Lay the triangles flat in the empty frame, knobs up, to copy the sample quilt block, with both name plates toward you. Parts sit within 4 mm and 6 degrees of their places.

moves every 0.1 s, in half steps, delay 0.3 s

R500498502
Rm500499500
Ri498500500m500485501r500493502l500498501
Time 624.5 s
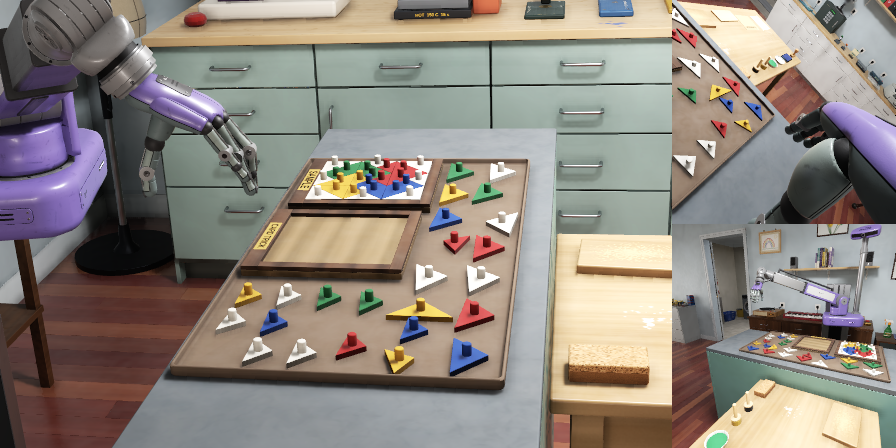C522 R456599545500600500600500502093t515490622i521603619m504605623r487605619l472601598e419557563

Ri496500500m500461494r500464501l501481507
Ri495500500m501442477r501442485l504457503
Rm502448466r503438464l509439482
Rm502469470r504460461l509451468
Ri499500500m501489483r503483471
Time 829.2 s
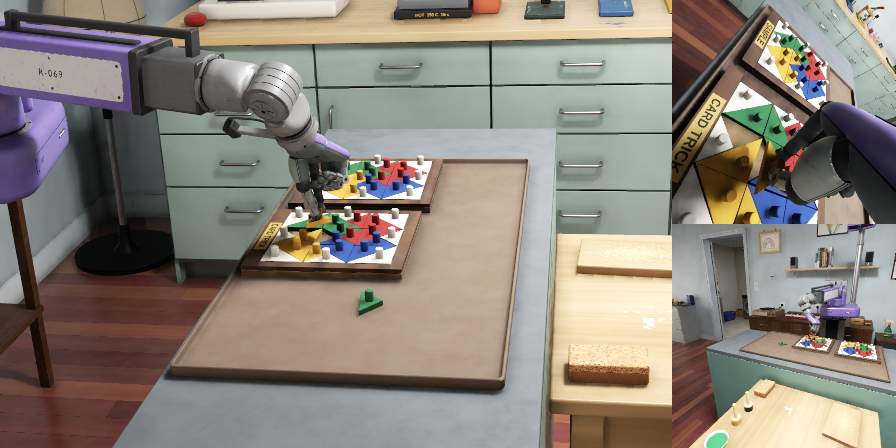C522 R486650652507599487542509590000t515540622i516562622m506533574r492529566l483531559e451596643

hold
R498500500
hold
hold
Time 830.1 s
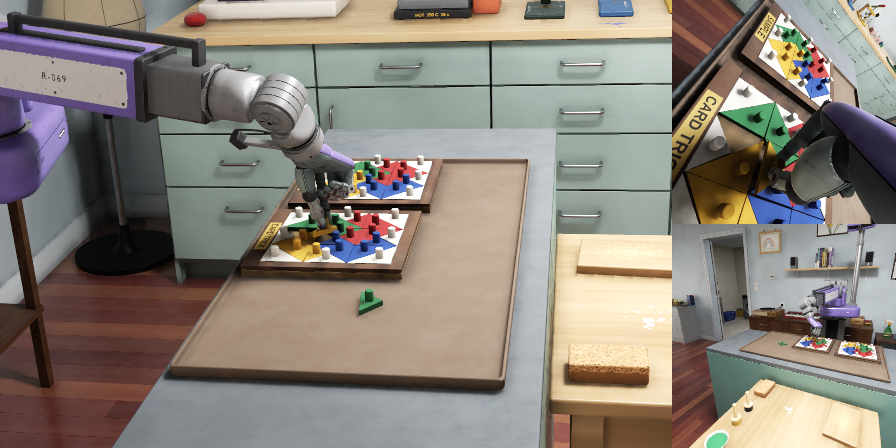C522 R487654654508599487543508590000t515540622i516562622m506533574r492528566l483531559e451600644

R498506500
R498506500
R497504506
R497502512502500502500
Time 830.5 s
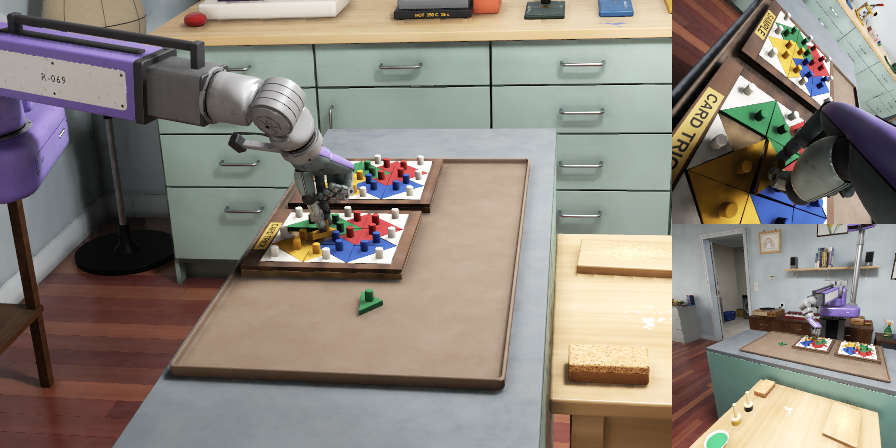C522 R486656653508599487543508590000t515540622i516562622m506533574r492528566l483531559e451601643

R499502506508500505500
R502504498515500508500
R503504492517500510500
R503506492515500510500
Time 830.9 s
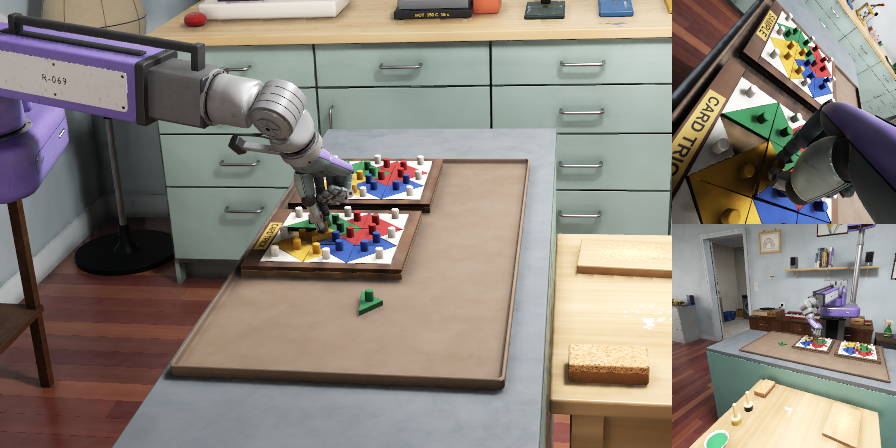C522 R486657655506599489543507590000t515540622i516562622m506533574r492528566l483531559e451602644

R501506494509498507500
R499504494504496502500
R498502496
R500500500500498500500
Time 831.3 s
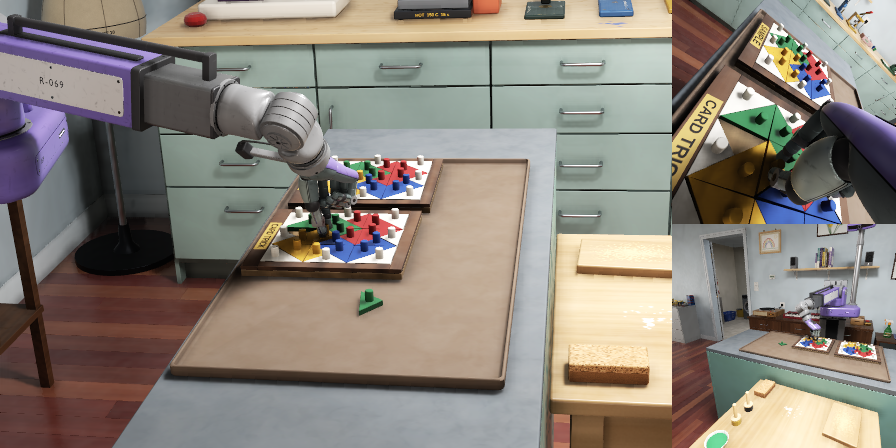C522 R487658654500600500542500591000t515540622i516562622m506533574r492528566l483531559e456605638

R500498500
hold
Rt501506498i500495499
R498498500t500502499i500498500r500500499
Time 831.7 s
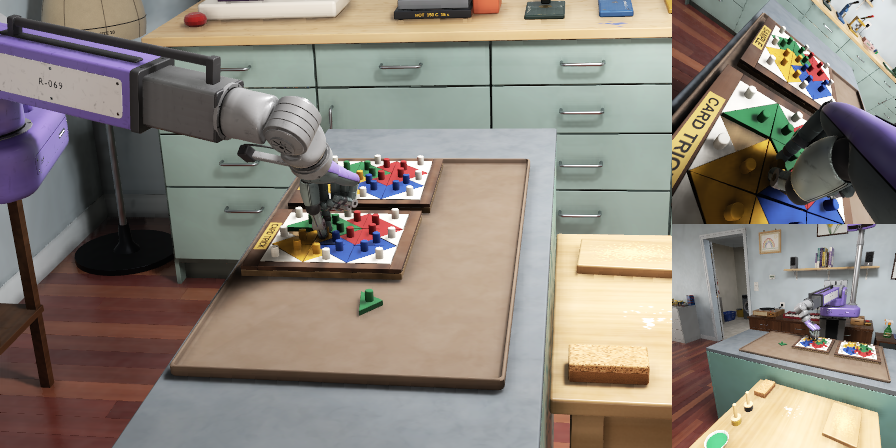C522 R487659654500600500540500591000t515540622i516562622m506533574r492528566l483531559e456605637

R498496500t500499500i500501500r500500501l500500501
Rr499500500l499500500
Ri500501500r500500499l501500500
Rt500499500i500501500r500500499l501500500
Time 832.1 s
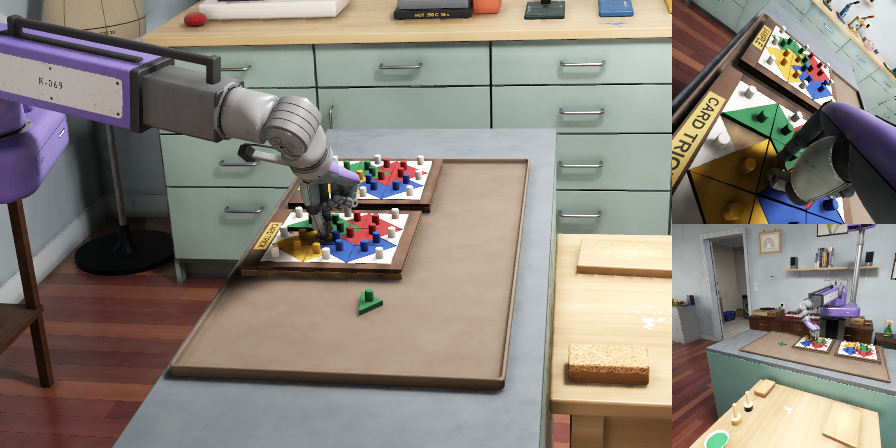C522 R487658654500600500541500591000t515538623i516563622m506533574r492528566l483531559e456605637

Rt500497500i500503501l501500500
R500496500t500491499i499507500m500501503r500500503l500500502
R500492502i499505500m500502508r500500505l500499505
R500476502i499502500m500502506r499502508l500501508
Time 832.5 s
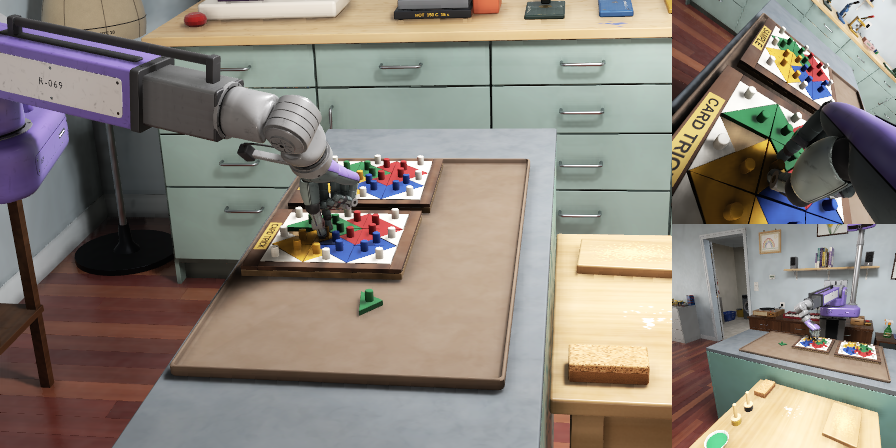C522 R487658654500600500541500591000t515537623i516564623m506533574r492528566l483530559e456605637

R498464498500502500500i500499500m500502505r499502507l500501505
R502466480500512500500i500498500m500501503l500501504
R508476457500528500500i500498500m500501503r500501503
R517488429500546500500m500501503r500501502l500501505
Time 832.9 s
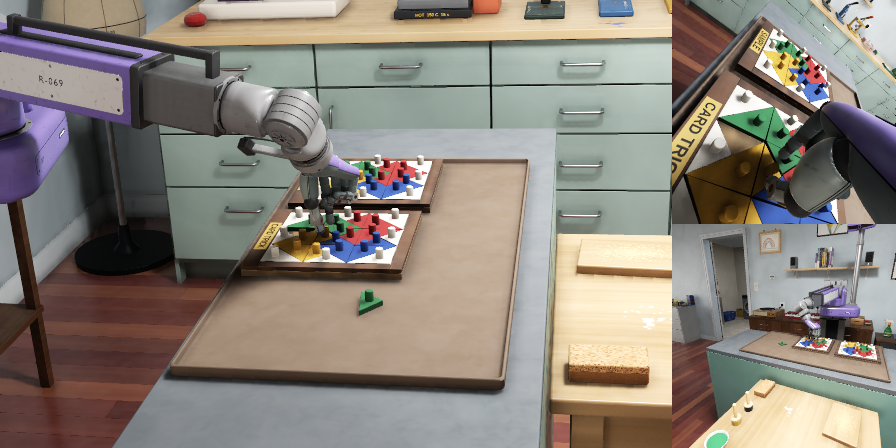C522 R487654654500600500541500591008t515529622i515568623m506535580r492530574l482531565e456601638

R525494408500560500500i500499500m500501504r500501502l500501502
R529498392500570498500l500501502
R530500382498576498500l500501502
R530500380498578500500m500500501
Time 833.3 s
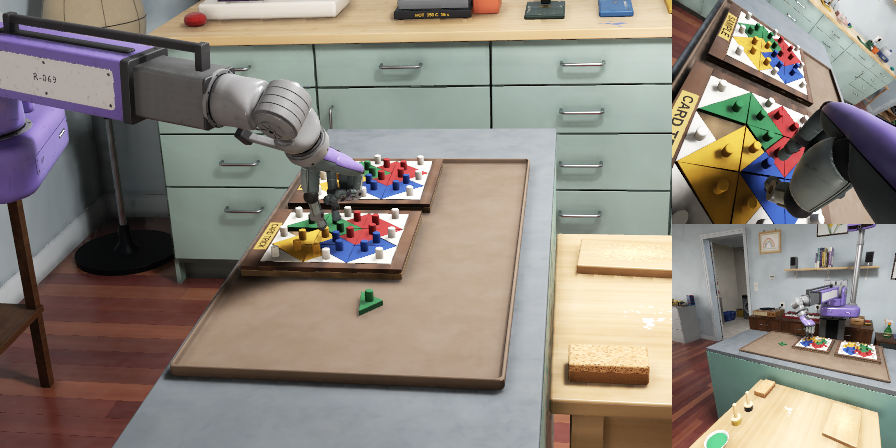C522 R490651640499600500567500575007t515529622i515567623m506536584r492531578l482531569e453599629

R531500384498578500500
R528506396498572500500
R523514412498560498500
R516522437496542498500
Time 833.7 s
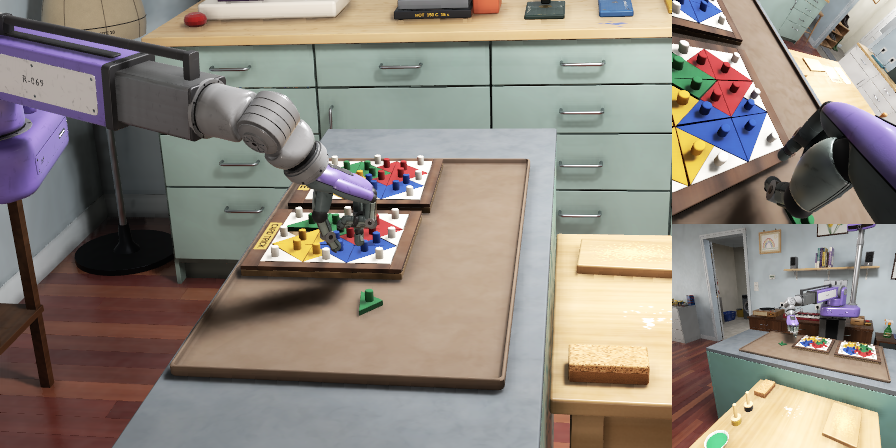C522 R497651616499600501596500528007t515529622i515566623m506536586r492532578l482532570e451599618

R510526461496526500500
R504518482498514500500
hold
hold
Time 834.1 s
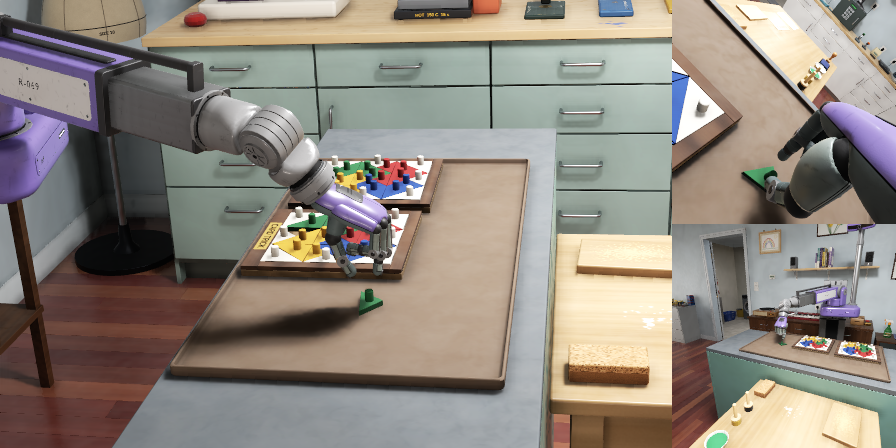C522 R501655601500600501600500495007t515529622i515566623m506536587r492532578l482532570e453603613

hold
hold
R500514502t500501501i500498500
R500526502t500504500i501495499
R500524502i501495499
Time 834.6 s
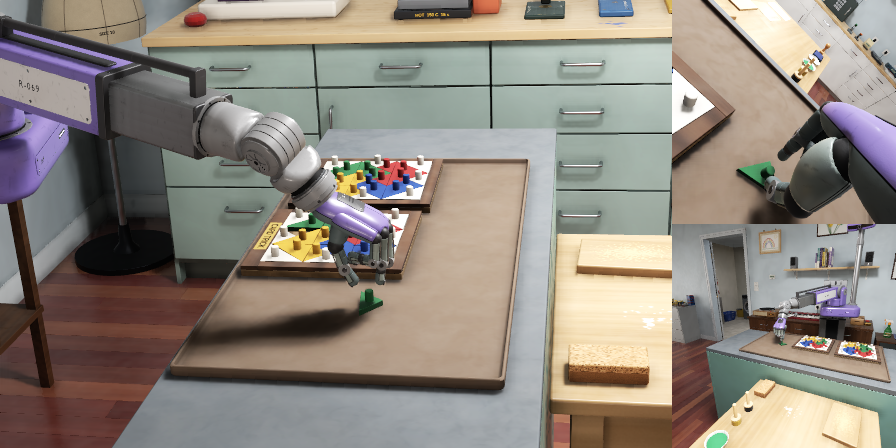C522 R502656601500600500600500493007t515529622i515566623m506536587r492532578l482532570e453603613

R500514500t500505500
R498504500t500504500i500502500
R498500500t500504500i499504501
Rt500504500
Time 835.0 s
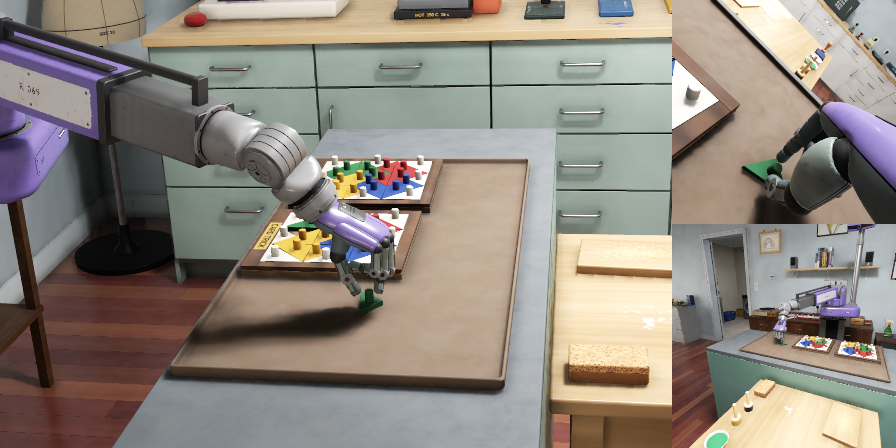C522 R502661601500600500600500493002t515532622i516561622m506536587r492532578l482532570e454607613

Rt500504500
Rt499504500i500498500
R498500502t500504500i501496499
Rt500504500i501495499
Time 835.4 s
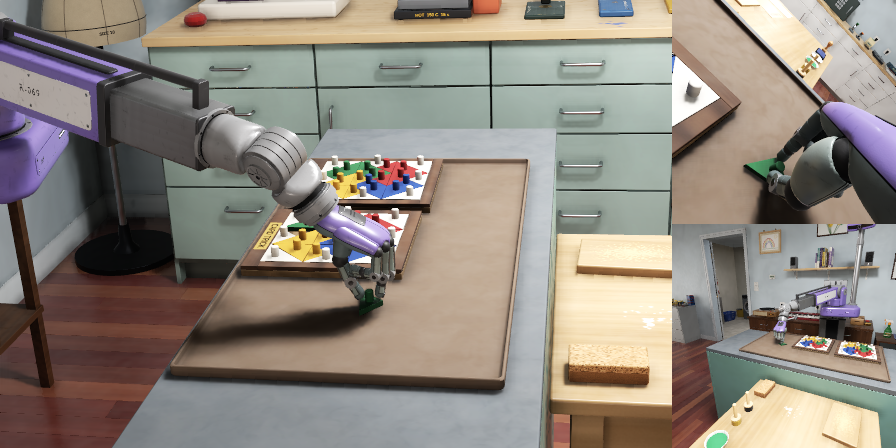C522 R502661601500600500600500493000t515537622i515565623m506536587r492532578l482532570e453608613

R500500500t500501499i500499500
Rt500506497i500496499m500499498r500499498l500500499
Rt501508496i501494499m500498496r500499496l501499496
R498496502m500498496
